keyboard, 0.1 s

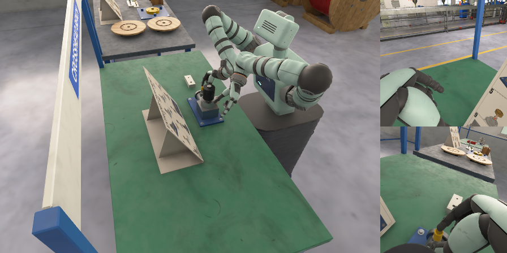R 79 714 992, -48 86 -15, -30 0 95, 11, tips 13 22 105, 14 54 105, 6 37 62. L 120 605 699, -65 75 -16, -23 0 97, 48, tips 13 2 105, 13 -81 105, 5 -37 62. Base. Camera 849, 1 71 70, 100 -1 0

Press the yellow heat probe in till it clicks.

R> f1
